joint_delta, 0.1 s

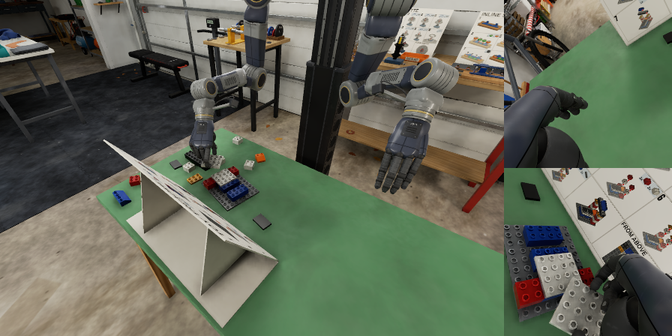R joints 60 7 -67 93 26 -65 -28, 451 -122 63, -5 5 -100, 84 54 -2, 35, tips 16 13 113, 16 81 114, 6 44 67, -10 42 59, -21 40 54. L joints 24 -14 31 125 33 -86 -41, 288 371 165, 0 0 -100, -99 -11 0, 96, tips 15 12 123, 21 -106 124, 4 -106 125, -13 -107 122, -28 -104 102. Torso joints 661. Base. Camera 855 416 563, -58 -51 -63, -65 76 -2

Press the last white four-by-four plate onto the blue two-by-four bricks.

R385505495499333563812485t500519496i502481495m500500499r499500500l500501499 B500500500
